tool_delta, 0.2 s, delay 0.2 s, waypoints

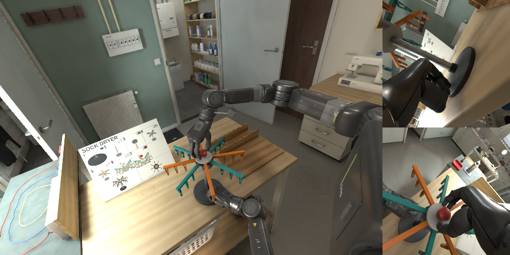R -24 493 535, 0 100 0, -71 0 -70, 40, tips 15 19 125, 24 74 126, 7 75 125, -10 40 66, -21 39 59. L -16 738 479, -65 74 19, 37 52 -77, 0, tips 21 -44 80, 17 -51 125, 6 -43 75, -10 -40 66, -22 -38 60. Base. Camera 758, -8 56 82, 99 15 0

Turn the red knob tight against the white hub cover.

R499501501499500474501t500500500i500501500m500500500r500500500l500500500 L501506507499501499500t499501500i500504498m500500501r500500500l500500500 B500500500
